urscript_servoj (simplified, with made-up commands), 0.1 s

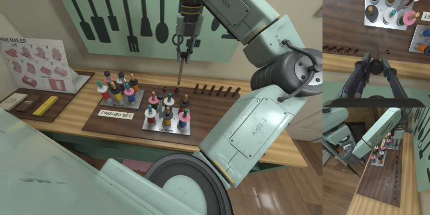R joints 29 113 -66 85 -67 113 41, 690 152 274, 0 0 -100, -41 91 0, 25. Torso joints 612. Base. Head 26 52. Camera 224 33 514, 55 27 -79, 44 -90 0
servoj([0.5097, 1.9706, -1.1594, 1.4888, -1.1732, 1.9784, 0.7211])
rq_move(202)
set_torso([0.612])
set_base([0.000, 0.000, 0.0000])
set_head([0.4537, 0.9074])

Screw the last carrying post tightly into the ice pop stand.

servoj([0.5804, 1.9917, -1.1257, 1.5844, -1.1030, 1.9722, 0.6062])
rq_move(254)
